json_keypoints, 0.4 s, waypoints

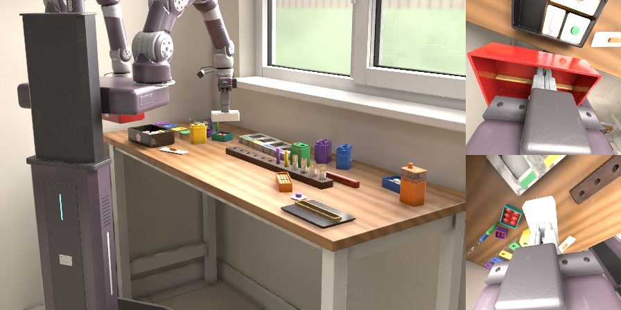R 467 -259 967, 0 -1 -100, -90 -44 0, 11. L 330 97 954, 0 0 -100, -43 -90 0, 4. Base. Camera -1620 -1144 1371, 90 37 -25, 38 -93 -1
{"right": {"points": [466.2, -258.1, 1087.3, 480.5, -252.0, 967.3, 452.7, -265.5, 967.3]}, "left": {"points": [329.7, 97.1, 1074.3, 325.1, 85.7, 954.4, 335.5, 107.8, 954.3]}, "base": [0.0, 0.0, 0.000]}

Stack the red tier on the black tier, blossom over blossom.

{"right": {"points": [465.6, -98.0, 1089.5, 472.8, -91.0, 969.5, 458.3, -105.4, 969.5]}, "left": {"points": [301.0, 222.5, 1083.8, 295.8, 214.0, 963.8, 305.0, 231.7, 963.8]}, "base": [0.0, -0.1, 0.000]}
